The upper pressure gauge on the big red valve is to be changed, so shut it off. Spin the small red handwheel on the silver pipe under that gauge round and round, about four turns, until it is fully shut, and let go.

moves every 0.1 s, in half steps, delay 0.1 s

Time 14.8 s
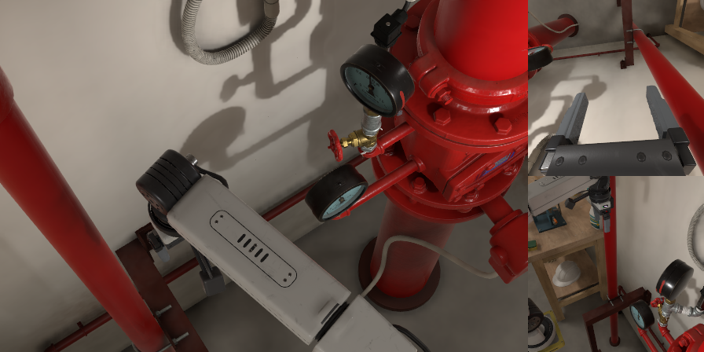C566 R468770348500600500415500447068

hold
R508504506500490496500
R517512515503476488500
R530524526503456476500
R542532537502438466500
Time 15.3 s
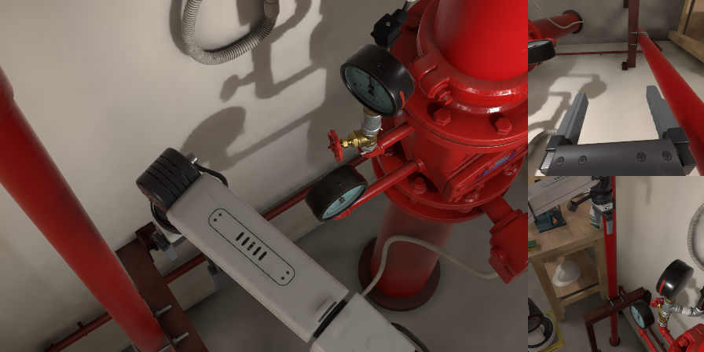C566 R472774352512599503431511428068

R547536543498430462500
R547536543495428460500
R545534543491428455500
R543534543485430455500
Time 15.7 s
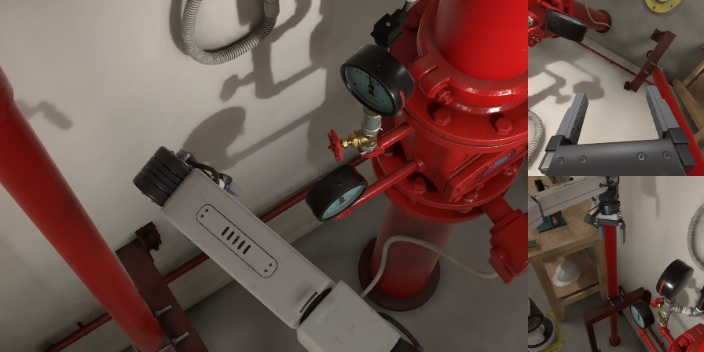C566 R481780360535593510475520405068

R542534541479432455500
R540534541475434452500
R536534540471438450500
R534532540467442450500
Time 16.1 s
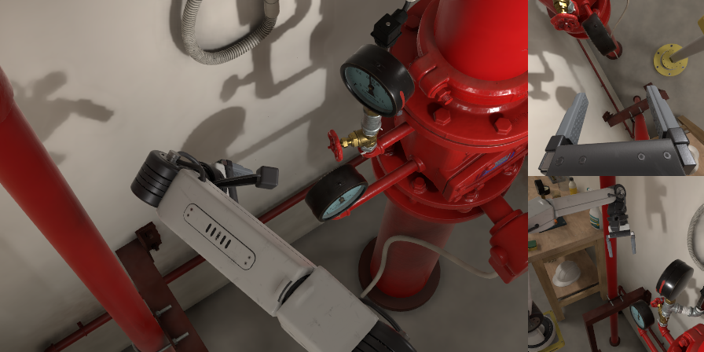C566 R490788369559579518527502404068

R532532538463444450500
R532532538461448447500
R528532538457452445500
R526532536453458445500
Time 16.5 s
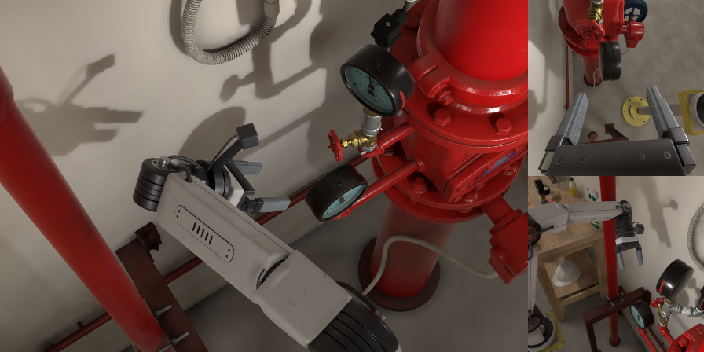C566 R496795377578558524553460425068

R524530536449462445500
R520530535447466445500
R518530533445472444500
R516530533443476442500
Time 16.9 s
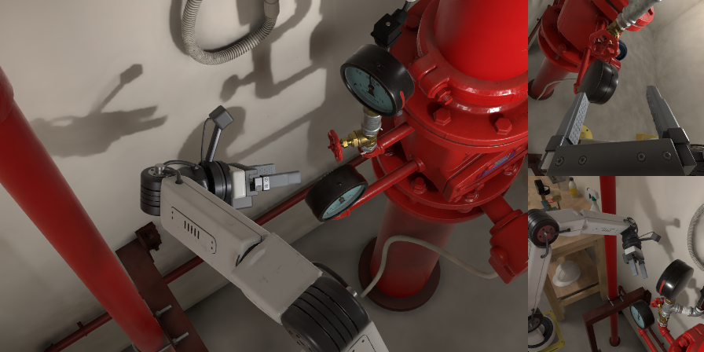C566 R501801384590533528541417462068

R514530533441482442500
R510530533441486442500
R508526527449492451500
R505518518464496466500
